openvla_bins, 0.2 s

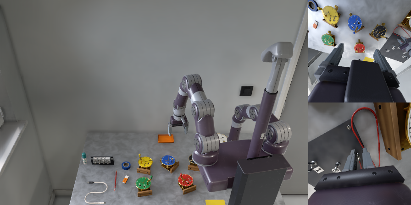R 507 412 2200, -5 72 69, 25 -66 71, 22. L 149 190 1967, -1 81 59, 98 -11 16, 94. Base. Camera 1645, 1 -81 -59

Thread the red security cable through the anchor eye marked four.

128 124 125 128 128 128 69 128 128 128 128 128 128 255 128 128 128
